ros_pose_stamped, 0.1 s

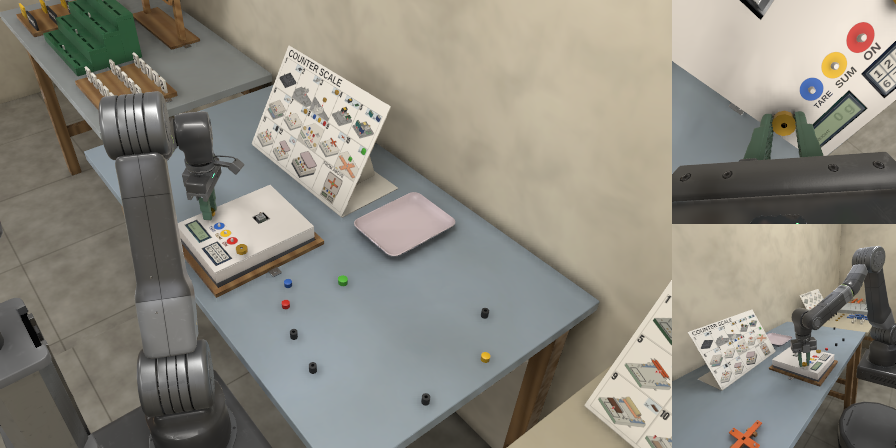R 346 428 73, 0 0 -100, -72 -69 0, 24. Base. Camera -113 -708 1050, 45 61 -65, 80 -60 -1
pose: {position: {x: 0.3456, y: 0.4278, z: 0.0731}, orientation: {x: 0.920, y: -0.393, z: -0.001, w: 0.001}}
gripper: {position: 0.0241}
base: {forward: 0.0000, left: 0.0000, turn_left: 0.000}

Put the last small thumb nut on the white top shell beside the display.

pose: {position: {x: 0.3455, y: 0.4282, z: 0.0735}, orientation: {x: 0.795, y: -0.607, z: -0.001, w: 0.001}}
gripper: {position: 0.0010}
base: {forward: -0.0001, left: 0.0002, turn_left: 0.000}
